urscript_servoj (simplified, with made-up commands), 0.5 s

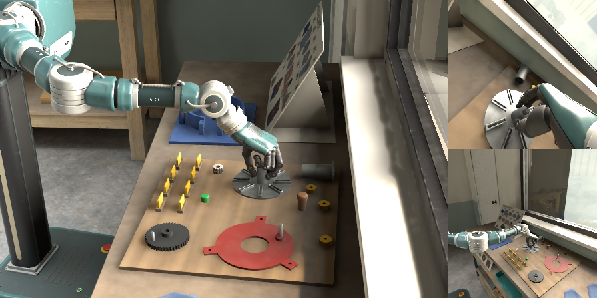R joints 82 38 -86 55 79 -48 10, 753 -260 41, 0 0 -100, 99 16 0, 19, tips 15 29 125, 24 64 126, 6 63 126, -10 40 66, -21 39 59. Torso joints 602. Base. Camera 1097 -1705 906, -25 84 -47, 96 27 -3
servoj([1.4324, 0.6681, -1.5046, 0.9566, 1.3850, -0.8460, 0.1712])
rq_move(204)
set_thumb([0.015, 0.029, 0.125])
set_index([0.024, 0.064, 0.126])
set_middle([0.006, 0.063, 0.126])
set_ring([-0.010, 0.040, 0.066])
set_little([-0.021, 0.039, 0.059])
set_torso([0.602])
set_base([0.000, 0.000, 0.0000])

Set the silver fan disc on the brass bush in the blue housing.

servoj([1.4326, 0.6672, -1.5038, 0.9531, 1.3868, -0.8461, 0.1680])
rq_move(254)
set_thumb([0.018, 0.055, 0.115])
set_index([0.022, 0.051, 0.122])
set_middle([0.006, 0.052, 0.121])
set_ring([-0.010, 0.040, 0.064])
set_little([-0.021, 0.039, 0.057])
